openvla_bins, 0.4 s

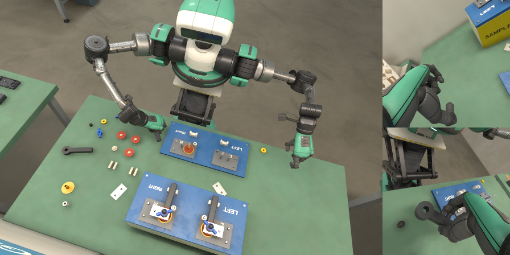R -170 10 1059, -9 52 85, 93 -25 25, 17, tips 15 30 124, 24 61 125, 7 62 125, -10 42 56, -22 42 51. L 406 126 923, -9 52 85, 0 -85 53, 31, tips 16 -15 108, 16 -79 108, 7 -44 74, -10 -40 66, -22 -39 60. Base. Camera 990, 8 -52 -85

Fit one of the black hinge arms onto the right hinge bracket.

150 124 116 134 83 56 5 128 128 128 128 128 128 128 128 128 128 128 128 128 128 128 128 128 128 128 128 128 82 128 128 128 128 128 128 128 128 128 128 128 128 128 128 128 128 128 128
